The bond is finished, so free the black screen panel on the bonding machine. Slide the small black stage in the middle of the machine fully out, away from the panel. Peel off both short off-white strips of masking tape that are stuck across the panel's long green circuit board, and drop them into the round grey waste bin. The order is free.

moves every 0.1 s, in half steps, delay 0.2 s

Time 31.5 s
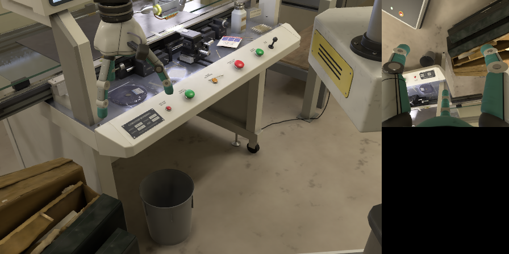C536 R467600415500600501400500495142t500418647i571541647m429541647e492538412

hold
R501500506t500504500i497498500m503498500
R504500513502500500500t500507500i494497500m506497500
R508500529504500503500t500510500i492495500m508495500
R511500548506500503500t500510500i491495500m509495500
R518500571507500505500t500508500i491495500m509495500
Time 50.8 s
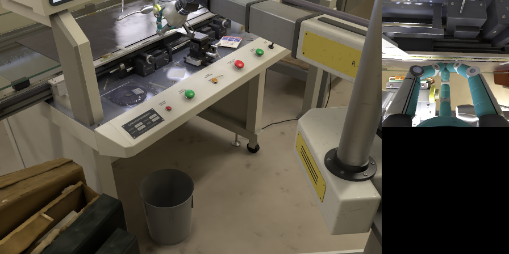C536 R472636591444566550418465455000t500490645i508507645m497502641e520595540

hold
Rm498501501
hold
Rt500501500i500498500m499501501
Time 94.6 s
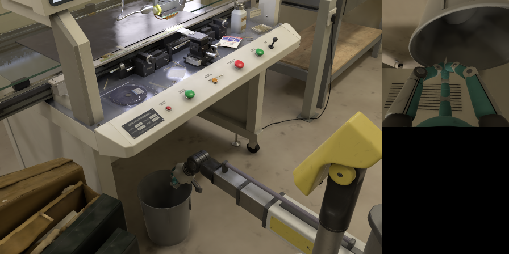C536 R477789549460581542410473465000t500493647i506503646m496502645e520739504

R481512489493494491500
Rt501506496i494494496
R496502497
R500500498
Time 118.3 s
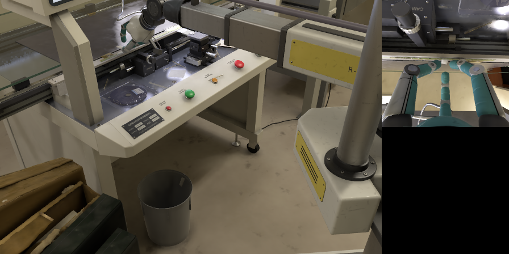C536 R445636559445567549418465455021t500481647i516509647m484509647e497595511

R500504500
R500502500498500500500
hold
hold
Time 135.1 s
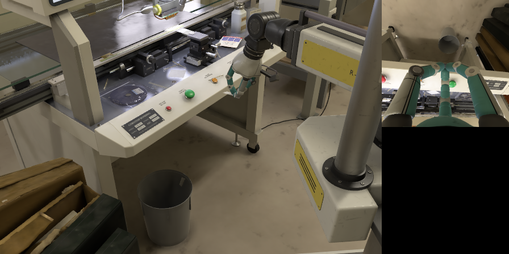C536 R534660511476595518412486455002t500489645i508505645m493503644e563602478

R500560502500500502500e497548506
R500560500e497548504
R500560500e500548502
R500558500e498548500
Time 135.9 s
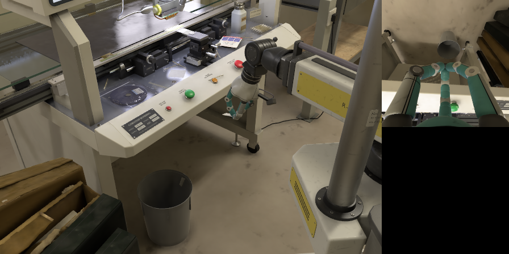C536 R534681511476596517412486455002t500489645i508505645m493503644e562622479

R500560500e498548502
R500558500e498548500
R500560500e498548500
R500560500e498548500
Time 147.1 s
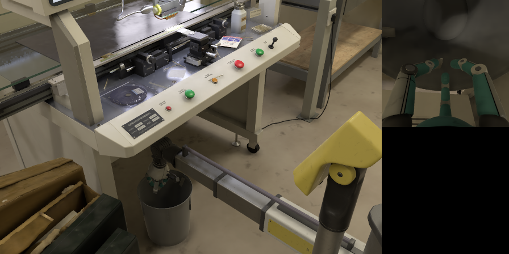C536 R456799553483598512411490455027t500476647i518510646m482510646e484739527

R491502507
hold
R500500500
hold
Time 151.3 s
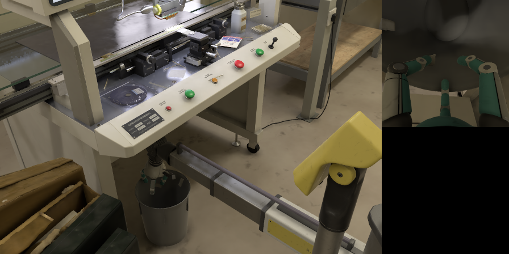C536 R454800555486598510411492455062t500461646i531518647m464520647e480739531

Rm502499500
Rt500502500
hold
hold
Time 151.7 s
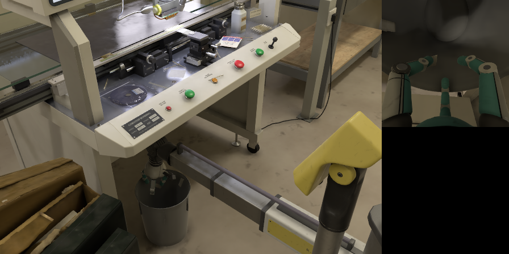C536 R454800555486599510411492455056t500464647i531518647m468518647e480739531

hold
hold
Ri497498500m503498500
Ri494496500m506497500
R498500502500502502500i491495500m509495500
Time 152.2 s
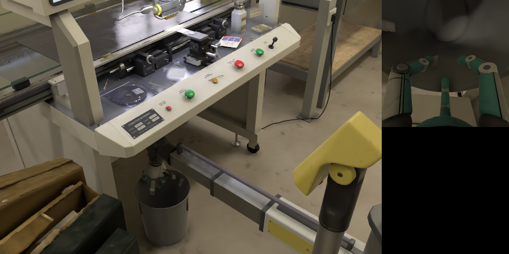C536 R454800555486599510411492455055t500465647i531518647m469518647e480739531

R498500502502502502500i490494500m510495500
R495498503502500502500t500503500i497498499m503499499
R495498503t500512497i490494495m510494495
R493498505502500502500t500520492i481489488m519489488
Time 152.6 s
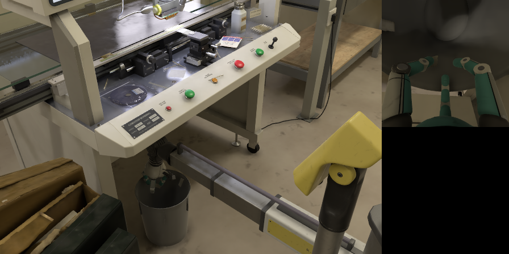C536 R454800555485598511411492456041t500465647i522512647m478513647e480739531

R493500505t500523490i476486484m524486484
R493500505t500514493i484491489m516491489
R493500507t500505498i493497496m507496496
R495498505502500502500t500498501i496500499m504500499
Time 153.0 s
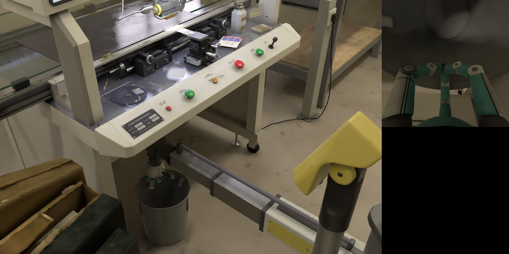C536 R453800556484598512411491456000t500488638i506501636m494502636e480739531

R495498505503500505500t500501502i495499501m505499501
R497496504505500507500t500491508i513510510m486510510
R495494503507500509500t500492507m487509509
R498492502507500511500t500492504
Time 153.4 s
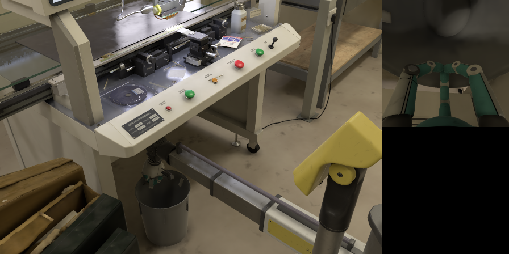C536 R451799557482598513411490456001t500487641i506501639m493502639e480739531

R498492502508500511500t500496501
R500492502508500511500t500499499i501501501m499501501
R500492502507500509500t500500498
R500492502507500509500
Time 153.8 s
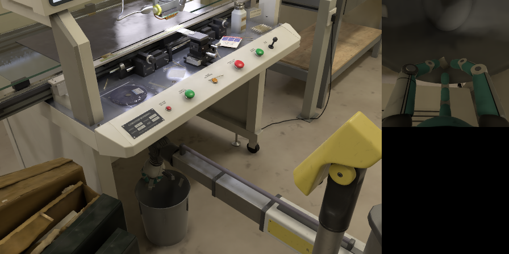C536 R451798558475595518412486455027t500478647i518510646m481510646e483739529

R498492502507500509500m501500500
R496492501507500509500
R495492503505500507500t500501501
R495494503505500507500
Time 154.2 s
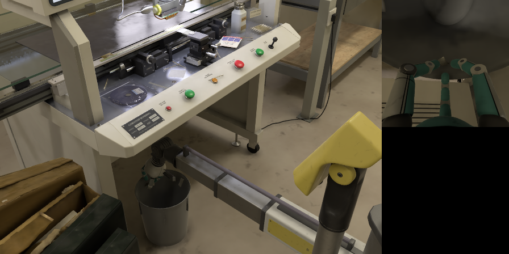C536 R450796558470593522413482454027t500479645i518510647m482510647e486739527

R495494505503500507500
R495494505503500505500
R495496507
R495498505502500502500t500500501
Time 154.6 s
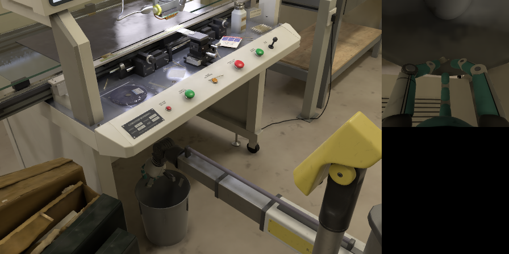C536 R449795559465590525414480454026t500480646i518510647m482510647e488739526

R493498507
R493498507
R491498507
R491500507
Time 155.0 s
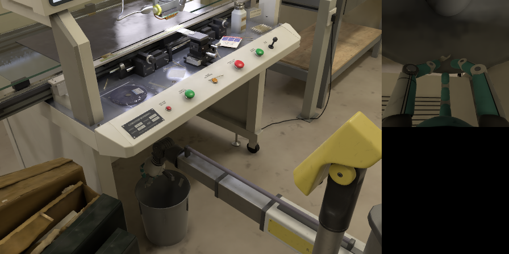C536 R448794561464590526414479454026t500479647i518510647m482510647e487739526

R491500507
R493500509t500499500
R493498507
R495498505
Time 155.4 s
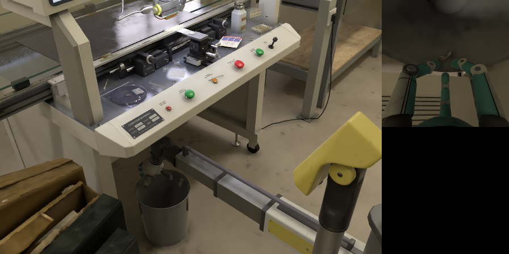C536 R446795562464590526414479453026t500480647i518510647m482510647e486739528

R495500503
hold
hold
hold
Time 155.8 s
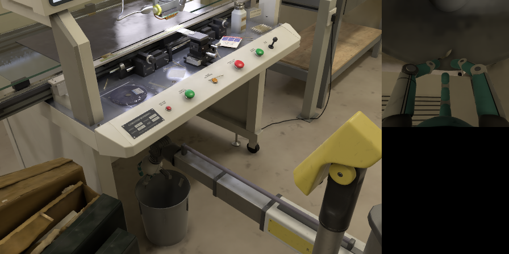C536 R445794563464590526414479453026t500479647i518510647m482510647e484739529

R500498500
R498498502
R497500504t500501500
R497504504500500498500
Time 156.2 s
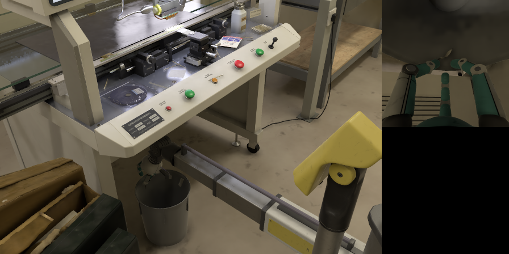C536 R445794563464590526414479453026t500479647i518510647m482510647e484739529

R497506504497500493500
R496508501493500491500
R496510501492500489500
R498512502490500486500
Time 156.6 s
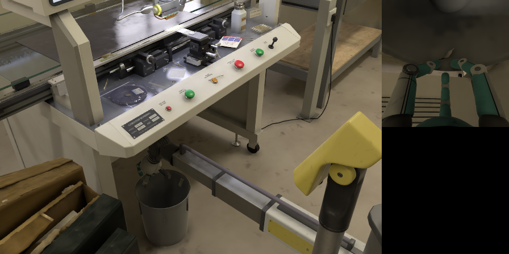C536 R444795564467591525413481454026t500480647i518510647m482510647e483739530

R498512502490500486500
R498512502490500484500t500499500
R498510502490500484500
R498510502490500486500
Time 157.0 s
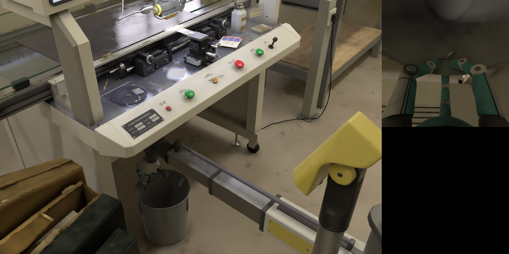C536 R444798564475595519412485455026t500480647i518510647m482510647e478739534

R500506502492500489500
R500504500493500493500
hold
hold
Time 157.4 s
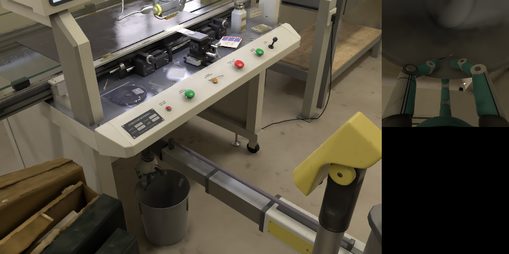C536 R444799564484598513411491456026t500479647i518510647m482510647e472739538

hold
R500498500504500503500t500497500i503502500m497502500
R500496500507500507500t500492500i506503500m494503500
R502490498512500516500t500488500i508505500m492505500
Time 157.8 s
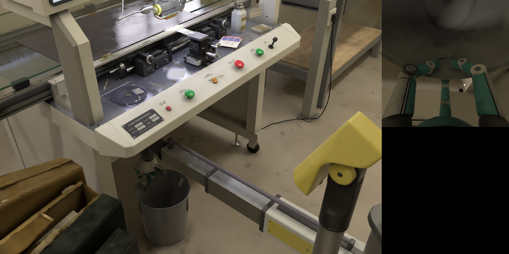C536 R444800564484598512411491456027t500478647i518511647m482510647e471739539

R504484499515500522500t500487499i508505500m492505500
R505480497517500523500t500490499
R505480495517500521500
R512484490512500516500t500498500
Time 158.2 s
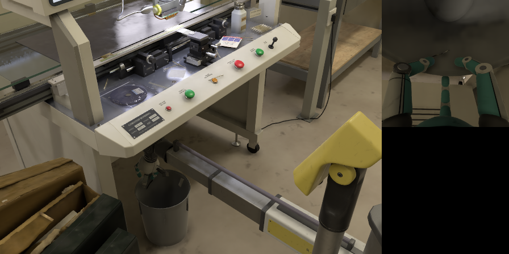C536 R444797564473594520412485455049t500465646i527516647m473515647e477739535

R521488483508500511500t500501500
R525494477503500505500t500503500
R530502472498500498500t500503501
R530510472491500491500t500503501
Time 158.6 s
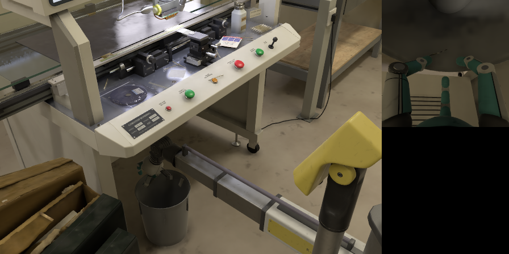C536 R447794562464589527414480453054t500462646i529517647m472517647e485739528

R530516474488500484500t500503501
R528518474485500480500t500503500
R528518474485500478500
R530514474487500480500
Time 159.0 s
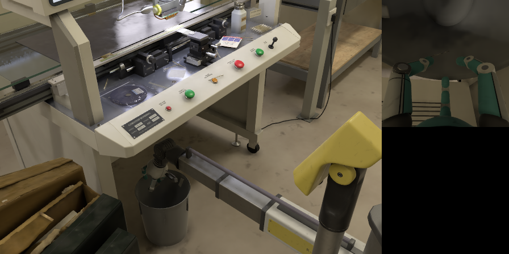C536 R453797556471593522413483454051t500466647i529517647m472517647e489739525

R532510474488500484500
R534506473490500488500
R534504473493500491500
R532504472495498493500
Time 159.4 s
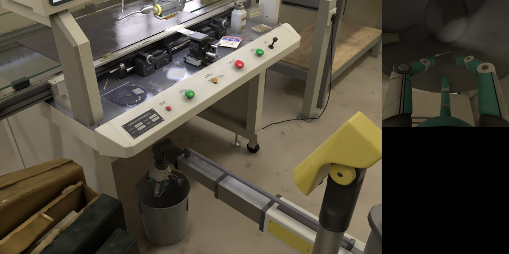C536 R459799551483598513411490456050t500467647i529517647m472517647e487739524

R530502474495498493500
R523502481495500493500
R516500488
hold
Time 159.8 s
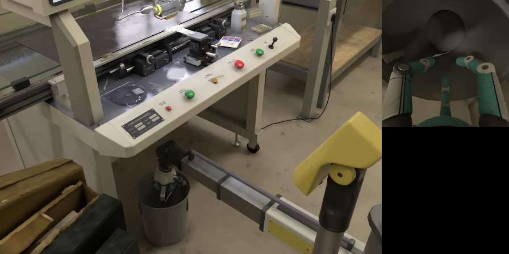C536 R466800545488599509411493455050t500467647i529517647m472517647e491739522

R504500499
hold
hold
hold
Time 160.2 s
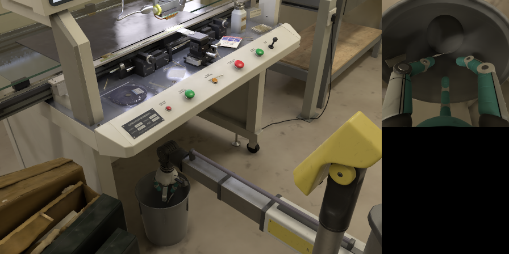C536 R468800544489599509411494456050t500467647i529517647m472517647e492739521

hold
R500500500498500500500t500497500i502501500m497501500
Rt500493500i505503500m494503500
R498502500496500499500t500488499i508505500m492505500
R498502500492500499500t500485499i510505500m491505500
R498502502490500499500t500484499i510506500m490506500
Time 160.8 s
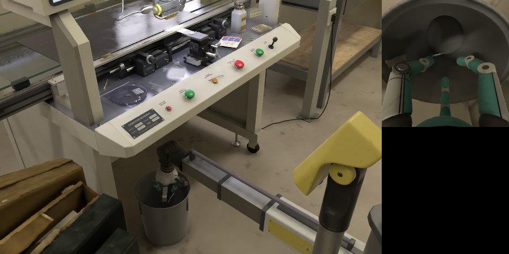C536 R468800544489599508411494456056t500464647i531518647m469518647e492739521

R498500502492500499500t500484499i510506500m490506500
R498500500492500497500t500484498i510506499m490506499
R498500500492500497500t500484498i510506499m490506499
R498500502490500499500t500485499i510506500m490506500
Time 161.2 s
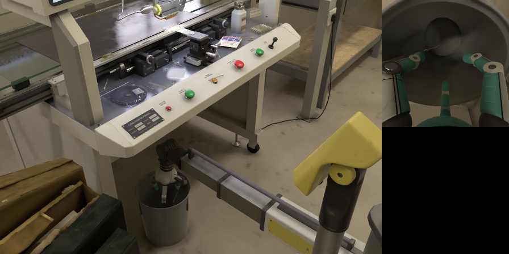C536 R467801544490599503410492456086t500444646i542525647m458524647e491739524

R498498502490498499500t500486499i510506500m490506500
R500498502492498499500t500488500i510506500m490506500
R498498500492500499500t500489499i510505500m490506500
R498500500492500499500t500490499i510505500m490505500
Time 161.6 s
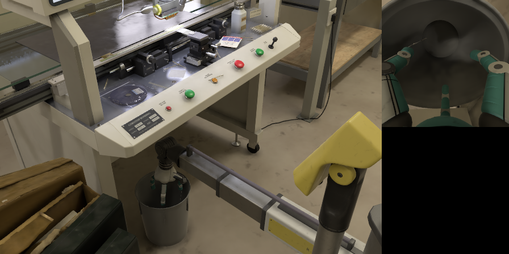C536 R467801544492600496410491456119t500424644i555532647m445532647e489739528

R498500500490500497500t500492500i510505500m490505500
R498498500490500497500t500497501i507504500
R498498500492500499500t500503502m497502500
R498496500492498499500t500506502
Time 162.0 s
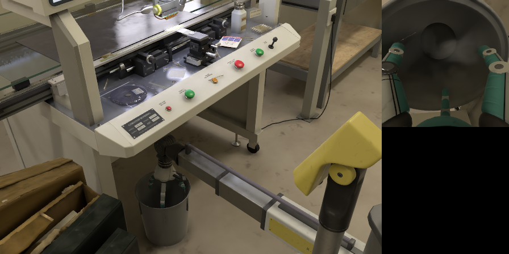C536 R467800544493599491411490457142t500410643i568539647m432539647e488739531

R498496500492498499500t500506502
R498496502490500499500t500505501
R498498500490500499500
R498498500492500499500t500502500
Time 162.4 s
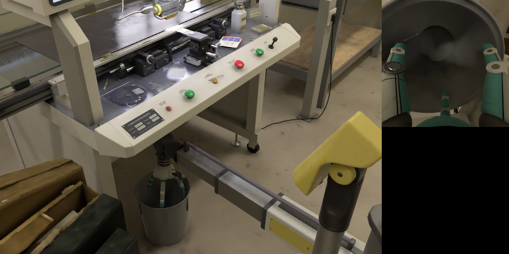C536 R466800544494599485411488457142t500415646i572541647m429541647e487739534

R498498500492500499500
R500496502492500499500
R500496502490500497500
R498494502492500497500
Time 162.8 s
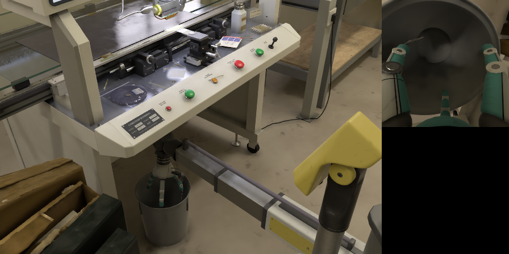C536 R466799543495598479411486458142t500418646i572541647m429541647e485739537

R498494500492500499500t500500501
R498494500492498499500
R498496500490498499500
R498496498492500499500
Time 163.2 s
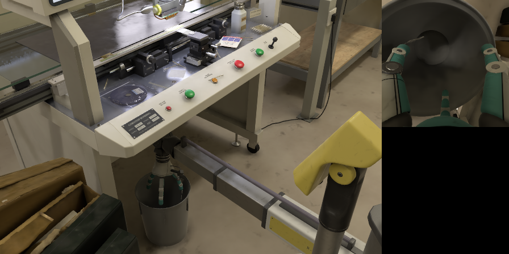C536 R465798543497596474410485458142t500418646i572541647m429541647e484739541

R499496494494500499500
R498496488496500499500
R497498481496500499500
R499498478t500499499
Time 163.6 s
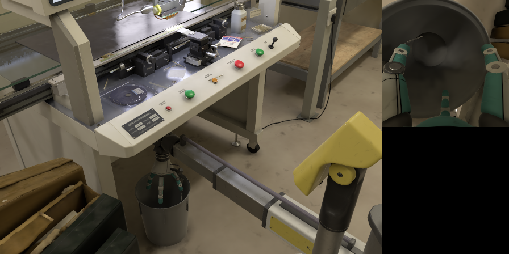C536 R465798543497595468410484459142t500418647i572541647m429541647e483739543

R499498478
R499500478
R499500478
R499498478498500500500
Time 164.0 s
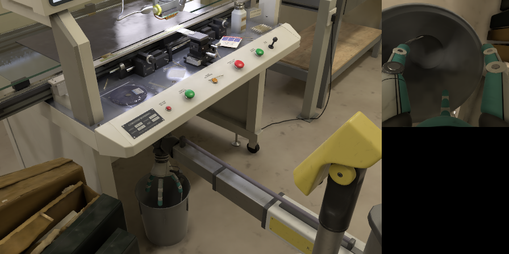C536 R465797539498594467410483459142t500418646i572541647m429541647e483739540

R497498477
R497500479502500500500
R499504482506500499500
R500506488510500497500
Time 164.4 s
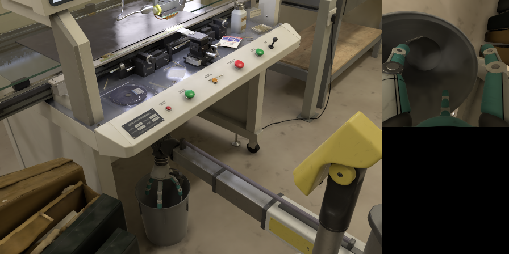C536 R465797534498594466410483459142t500418646i572541647m429541647e483739537

R499510492515498496500
R501510494519498495500
R501510494521500495500t500501501
R501508494521500495500
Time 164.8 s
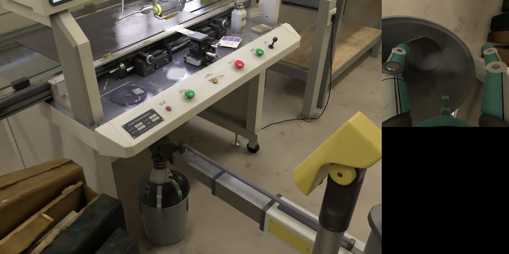C536 R464798532499596472410487458142t500418646i572541647m429541647e482739531

R501506496521500495500
R499506496521500495500
R499504496519500495500
R501502496515500496500
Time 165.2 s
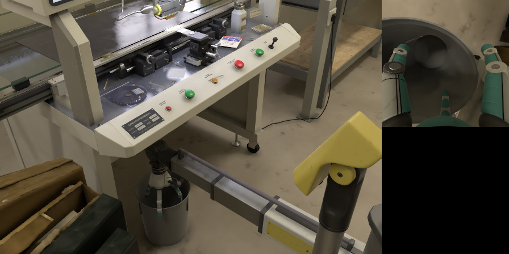C536 R465800531503599486410497456142t500418647i572541647m429541647e481739522

R500500498510500497500
R500500498
Rt500499499
hold
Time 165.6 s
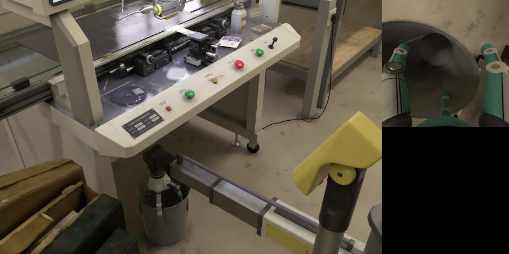C536 R465801531506600497410504456142t500418647i572541647m429541647e480739516

hold
hold
hold
hold
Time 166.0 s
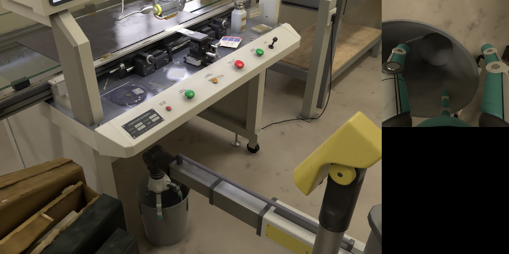C536 R465801531506600498410504456142t500418646i572541647m429541647e480739515

hold
R504500501
R508500503
R514500504t500501501
R516500504
R518500505502498500500
R517500506t500501500
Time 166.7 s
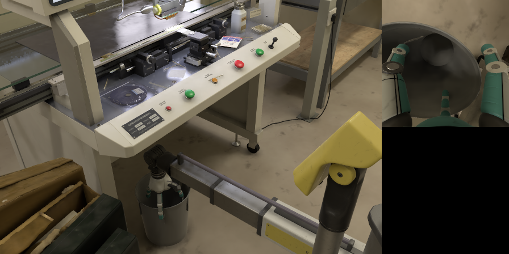C536 R466801531506600498410504456142t500418646i572541647m429541647e481739516

R518500505
R514500504
R512500500t500499500
R508500499
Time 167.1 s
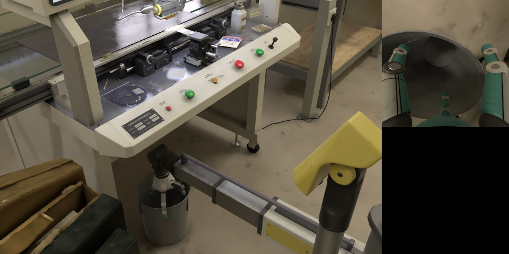C536 R470801532506600499411504456142t500419647i572541647m429541647e484739516

R508500499
R506500499
R508500499t500499499
R508500497
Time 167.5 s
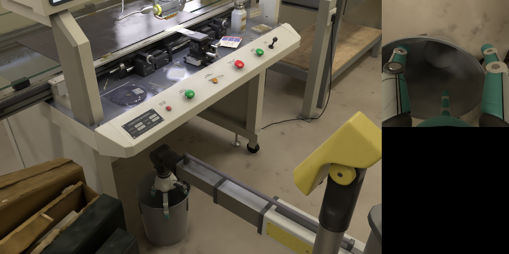C536 R471801532506600499411504456142t500419647i572541647m429541647e486739516

Rt500498499
R504500499
hold
hold
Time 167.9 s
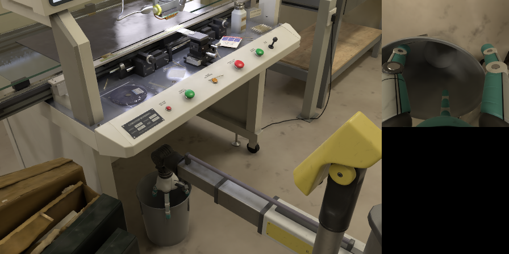C536 R473801532506600499411504455142t500419647i572541647m429541647e488739515

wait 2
R498500500
R496500501
R492500501
R490500503t500501500
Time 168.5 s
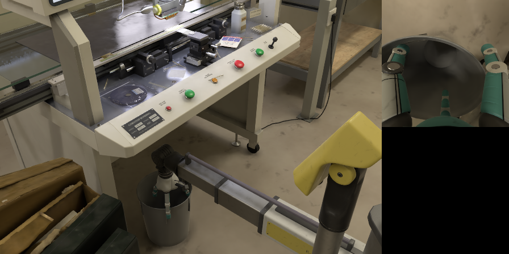C536 R473801532506600499411504456142t500417646i572541647m429541647e488739515

R488500502
R487500504
R490500503
R493500503
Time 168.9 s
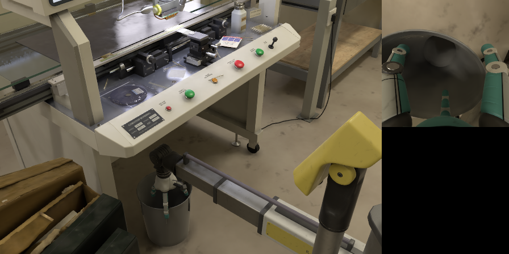C536 R471801532506600499411505456142t500418646i572541647m429541647e486739516

hold
hold
R500500500
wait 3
R500498500
R500490500e500490500
R500476500e500476500
